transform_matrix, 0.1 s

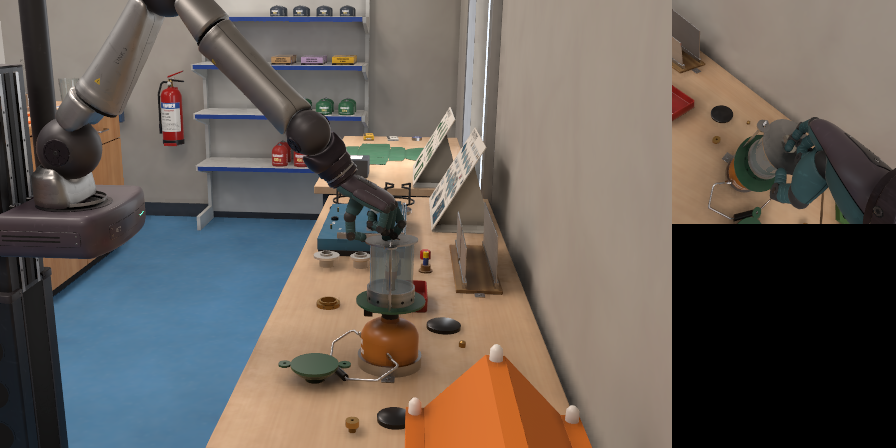R 631 -24 237, 1 4 -100, 100 4 2, 16, tips 17 25 107, 17 67 108, 6 45 65, -10 42 57, -22 41 52. Base. Camera 679 -1325 632, -9 96 -27, 100 9 0
matrix: -0.038 0.999 0.014 0.631 0.998 0.037 0.042 -0.024 0.041 0.015 -0.999 0.237; gripper: 0.016; thumb: 0.017 0.025 0.107; index: 0.017 0.067 0.108; middle: 0.006 0.045 0.065; ring: -0.010 0.042 0.057; little: -0.022 0.041 0.052
base: 0.000 0.000 0.000

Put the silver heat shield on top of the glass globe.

matrix: -0.036 0.999 0.014 0.632 0.998 0.036 0.042 -0.024 0.042 0.015 -0.999 0.237; gripper: 0.001; thumb: 0.017 0.027 0.106; index: 0.018 0.063 0.106; ring: -0.010 0.042 0.058
